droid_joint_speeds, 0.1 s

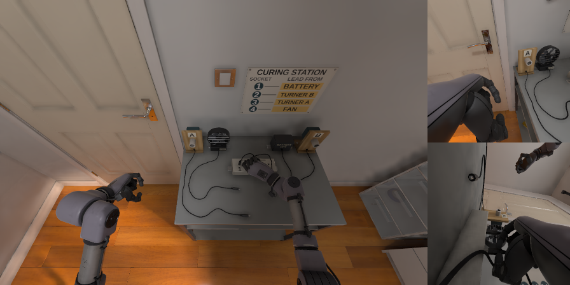R joints 17 10 74 92 -46 -144, 649 -180 872, 92 14 -36, -1 94 35, 1, tips 14 35 108, 22 55 109, 5 45 62, -12 43 56, -28 40 51. L joints 0 19 129 25 -88 40, 455 275 979, 3 -41 -91, -96 -27 9, 11, tips 16 -28 108, 22 -64 109, 5 -44 74, -11 -40 66, -27 -38 60. Torso joints 580. Base. Head 0 54. Camera 233 0 1603, 58 0 -81, 0 -100 0

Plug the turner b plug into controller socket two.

[0.01, 0.01, -0.05, 0.02, -0.02, 0.06, 1.00, -0.004, 0.011, -0.010, 0.000, 0.000, 0.000, 0.000, 0.000, 0.000, 0.000, 0.000, 0.000, 0.000, 0.000, 0.000, 0.00, -0.01, 0.00, 0.00, 0.00, 0.00, 0.89, 0.000, 0.000, 0.000, 0.000, 0.000, 0.000, 0.000, 0.000, 0.000, 0.000, 0.000, 0.000, 0.000, 0.000, 0.000, 0.000, 0.000, 0.000, 0.00, 0.00, 0.00]
